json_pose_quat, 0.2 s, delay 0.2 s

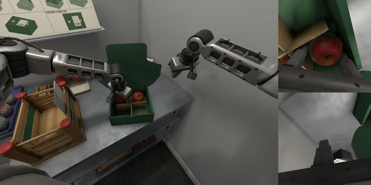R 587 -64 173, 35 17 -92, -46 89 -2, 0. L 477 195 48, 20 7 -98, 36 92 14, 73. Base. Head 13 46. Camera 119 18 498, 68 15 -72, 22 -98 0
{"right": {"position": [0.587, -0.064, 0.173], "rotation": [0.194, -0.236, 0.951, 0.039], "gripper": 0.000}, "left": {"position": [0.477, 0.195, 0.048], "rotation": [0.093, 0.187, 0.977, 0.052], "gripper": 0.073}, "base": [0.000, 0.000, 0.000], "head": [0.220, 0.801]}

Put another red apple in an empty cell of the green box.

{"right": {"gripper": 0.004}, "left": {"position": [0.471, 0.197, 0.106], "rotation": [0.095, 0.178, 0.978, 0.053]}}
